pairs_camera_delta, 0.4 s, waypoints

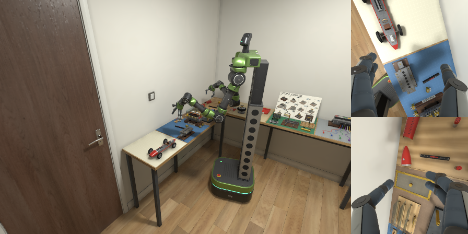R 456 -301 2450, -18 64 74, 88 45 -17, 65, tips 0 -42 146, 12 41 147, -12 40 147. L 5 -4 1733, -29 88 38, -43 -47 77, 126, tips 0 75 145, 12 -74 147, -12 -74 147. Base. Camera 1786, -3 -90 -42

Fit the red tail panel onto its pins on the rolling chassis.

R: position x=-29 y=+25 z=+67 rotation rx=+0.2 ry=-0.2 rz=+0.1 grip=+1 thumb thumb_x=+0 thumb_y=+1 thumb_z=+0 index index_x=+0 index_y=+1 index_z=+0 middle middle_x=+0 middle_y=-1 middle_z=+0 | L: position x=+0 y=+0 z=+1 | base forward=+0 left=+0 turn_left=+0.0
